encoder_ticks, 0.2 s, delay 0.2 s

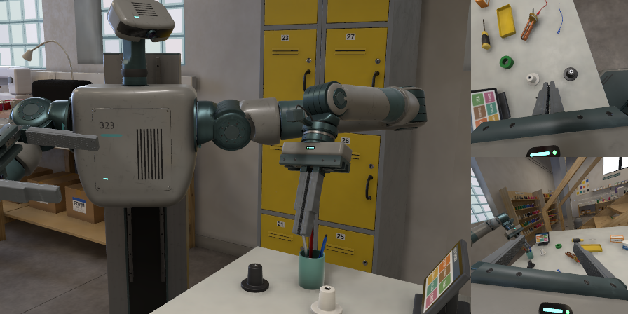R joints 46 24 -16 118 -87 66 4, 575 -17 265, 18 98 -7, 91 -19 -36, 128. L joints -11 95 26 141 -88 70 14, 446 359 116, 42 -22 -88, -63 -77 -10, 5. Torso joints 546. Camera 1311 191 427, -98 5 -20, 5 100 1
2577,2317,1863,3387,1058,2798,2090,128,1918,3129,2344,3652,1045,2839,2211,5,546

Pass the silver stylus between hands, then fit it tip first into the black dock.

2577,2317,1863,3387,1058,2798,2090,128,1941,3187,2425,3576,1211,2856,2209,0,546
